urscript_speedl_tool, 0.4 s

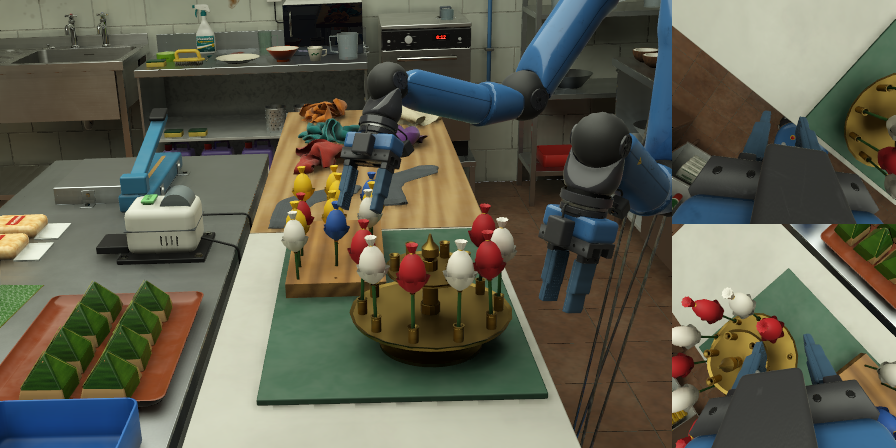R 24 482 1450, -26 84 -48, -85 4 52, 54. L 293 521 1117, -21 97 -12, -48 0 88, 38. Base. Camera 738, -1 34 94, 100 4 0

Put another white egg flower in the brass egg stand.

speedl(in_tool([-0.194, 0.107, -0.087, -0.02, -0.17, 0.00]), a=5) # right
rq_move(108) # right
speedl(in_tool([0.000, 0.000, 0.000, 0.00, 0.00, 0.00]), a=5) # left
rq_move(153) # left
set_base([0.000, 0.000, 0.000])
